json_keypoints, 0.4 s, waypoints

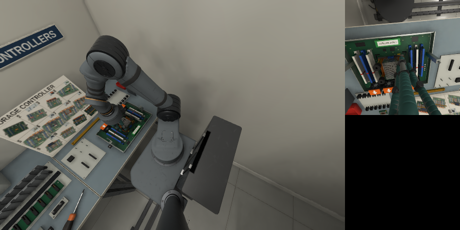R 401 -1 68, -1 0 -100, -61 79 0, 20. Base. Camera -27 110 748, 25 -44 -86, -87 -49 0
{"arm": {"points": [401.9, -0.6, 187.5, 413.5, -16.4, 67.4, 389.0, 15.2, 67.6]}, "base": [0.0, 0.0, 0.000]}

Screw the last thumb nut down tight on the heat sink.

{"arm": {"points": [402.7, -1.0, 187.5, 415.4, -21.7, 67.4, 388.2, 20.1, 67.7]}, "base": [0.0, -0.1, 0.000]}
